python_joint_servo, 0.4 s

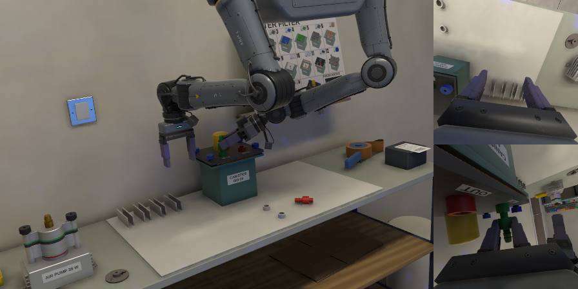R joints -15 8 -31 91 -25 -12 -9, 330 94 225, 44 78 -44, -87 49 0, 26. L joints -30 -8 14 122 1 -91 -17, 244 305 237, 0 0 -100, -1 100 0, 76. Torso joints 733. Base. Camera -977 865 651, 84 -48 -27, -52 -85 -9
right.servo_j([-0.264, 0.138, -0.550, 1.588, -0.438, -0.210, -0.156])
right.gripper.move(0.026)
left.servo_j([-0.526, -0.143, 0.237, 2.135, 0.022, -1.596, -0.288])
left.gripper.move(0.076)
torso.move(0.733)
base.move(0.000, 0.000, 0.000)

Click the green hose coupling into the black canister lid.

right.servo_j([-0.259, 0.129, -0.539, 1.528, -0.441, -0.201, -0.183])
right.gripper.move(0.016)
left.servo_j([-0.529, -0.143, 0.235, 2.138, 0.023, -1.597, -0.287])
torso.move(0.732)
